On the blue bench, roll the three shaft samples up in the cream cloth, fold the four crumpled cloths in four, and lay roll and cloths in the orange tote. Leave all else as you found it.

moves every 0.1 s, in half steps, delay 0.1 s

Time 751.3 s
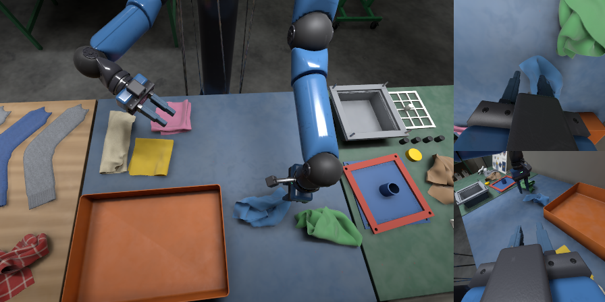C567 R468626325580541456452500412030e450600425 L558661282500600500486500401038e555583359

L500508500
hold
R498498501
hold
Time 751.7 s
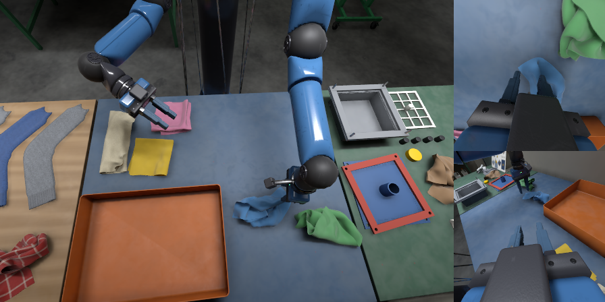C567 R468629325580541456452500412030e450605425 L558664281500600500486500401038e555589360

R500500500
hold
L500504500
L501510502
L499516503
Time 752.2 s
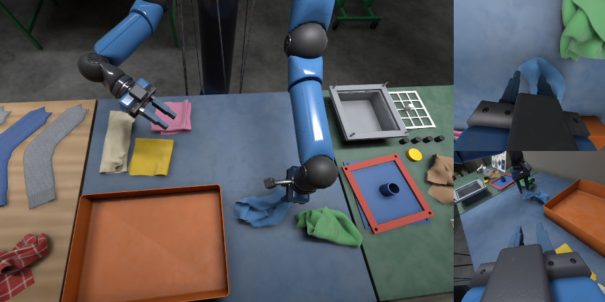C567 R468629325580541456452500412030e450605425 L558665281500600500486500401038e555589360

L499522503
L498532501
L498538501
L500532500
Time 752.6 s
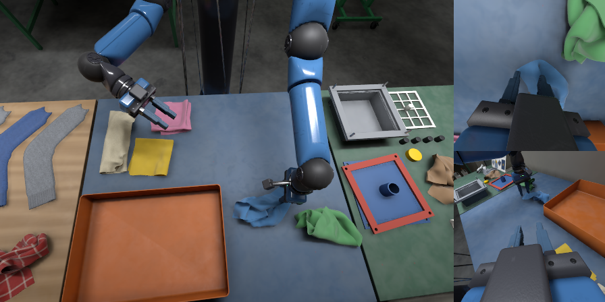C567 R468629325580541456452500412030e450605425 L558670282500600500486500401038e555587358

L500520500
L501514502
L501508502
hold
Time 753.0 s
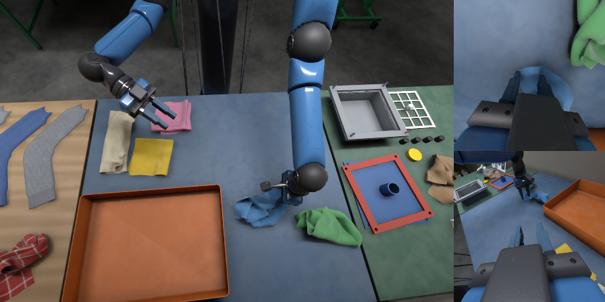C567 R468629325580541456452500412030e450605425 L558675282500600500486500401038e555585356

hold
hold
L501504502502500499493
hold
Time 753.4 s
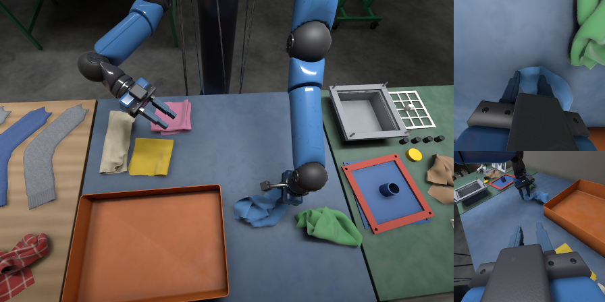C567 R468629325580541456452500412030e450605425 L558675282500600499486499401038e555586356

hold
L501504502500500500504
L501504502502500499510
hold
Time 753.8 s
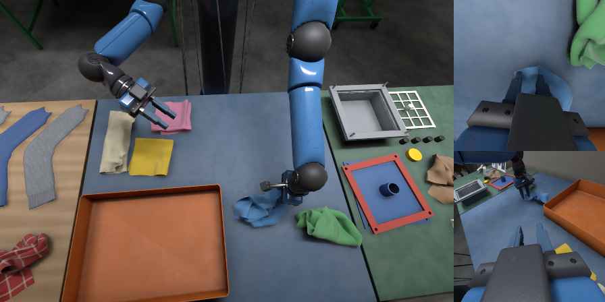C567 R468629325580541456452500412030e450605425 L558675282500600499486499401032e555586356

hold
L501504502501500502493
L501504502500500500484
hold
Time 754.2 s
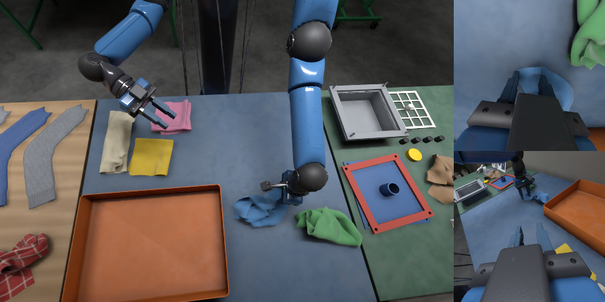C567 R468629325580541456452500412030e450605425 L558675282500600499486499401039e555586356

hold
hold
hold
L499504503503500501490
L501504502503500501490
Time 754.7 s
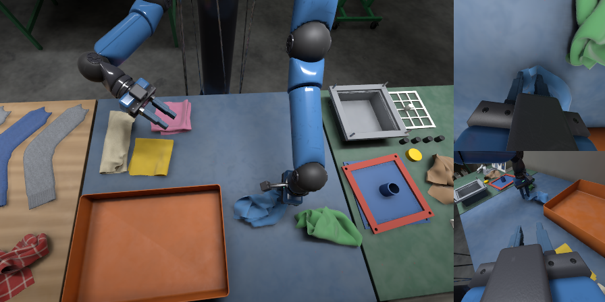C567 R468629325580541456452500412030e450605425 L558675282500600499486499401027e555585355

L501504502502500499490
L500504504502500499496
L500504504502500499503
hold
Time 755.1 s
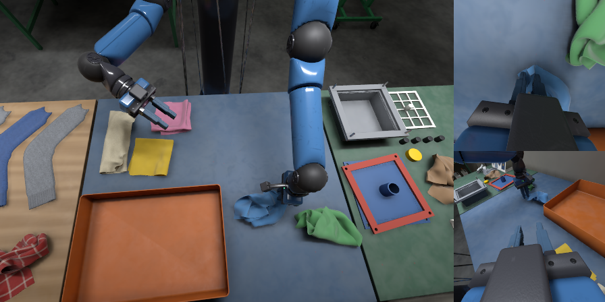C567 R468629325580541456452500412030e450605425 L558675281500600500486500401017e555585355

hold
hold
L501506502500500500490
L501506502500500500490
L499504503502500499490
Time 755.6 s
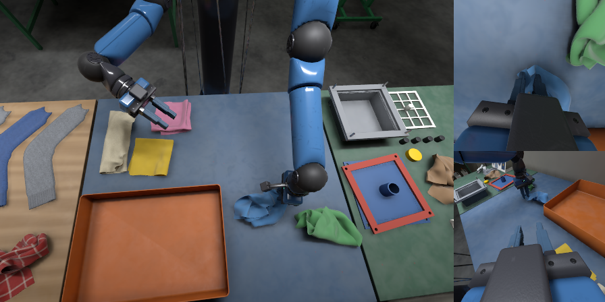C567 R468629325580541456452500412030e450605425 L558675282500600499486499401020e555585355

hold
hold
L501506504501500502503
L501506504501500502495
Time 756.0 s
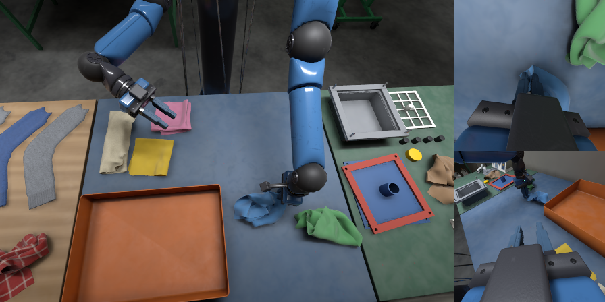C567 R468629325580541456452500412030e450605425 L557675281500600500486500401010e555585355

L501504504502500499495
L501504504502500499495
hold
hold
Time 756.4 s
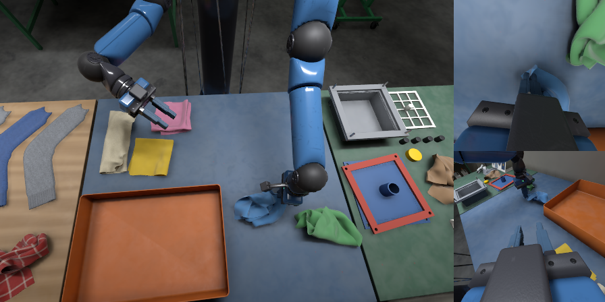C567 R468629325580541456452500412030e450605425 L558675282500600500486500401003e555585355

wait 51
R500496500 L501502502
R500486500e500486500 L501492502e500484500
R502470499e500468500 L501474502e500468500
R500456500e499458498 L500454500e499460503
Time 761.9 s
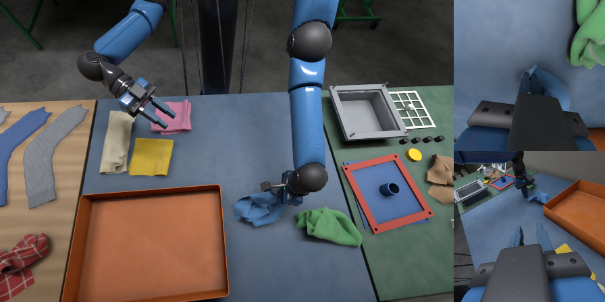C567 R468628325580541456452500412030e450604425 L558675282500600500486500401003e555584355

R500450500e499458498 L499448503e500462506
R500450500e500458500 L499450503e500462504
R501458502e500458500 L501460502e500458500
R500474500e500462500 L500474500e501454491
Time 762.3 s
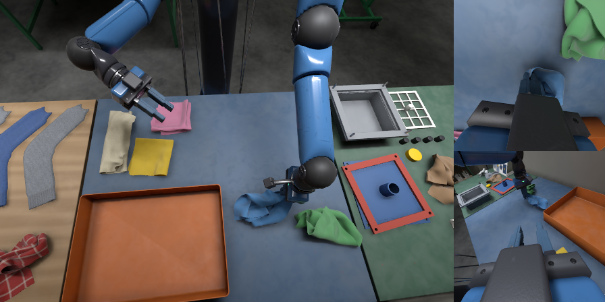C567 R468618325580541456452500412030e450595425 L558664282500600500486500401003e555576356

R500492500
hold
hold
hold
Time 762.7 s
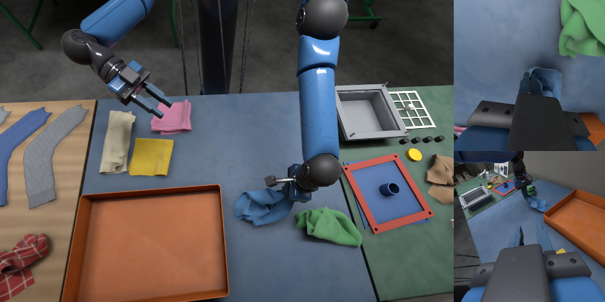C567 R468615325580541456452500412030e450590425 L558661282500600500486500401003e555570355

hold
hold
L500494500
R500500500 L500488500497502499500
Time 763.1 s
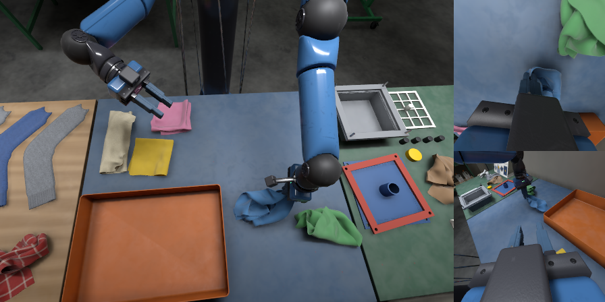C567 R468614325580541456452500412030e450590425 L558661282500600500486500401003e555570355

R500502500 L498480501497504499500
R500502500 L497474503497506499500
R500502500 L496464501495508498500
R500504500 L495458504494508496500
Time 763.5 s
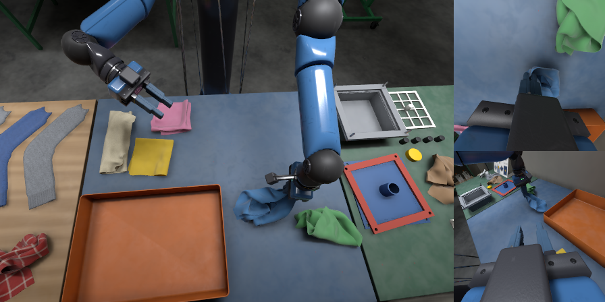C567 R468615325580541456452500412030e450590425 L557656282501600498483498402003e555575361

R500506500 L493448505492510497500
R500506500499500498500 L493442505492512497500
R499506503 L493440505492514497500
R498506501 L493440503492514497500
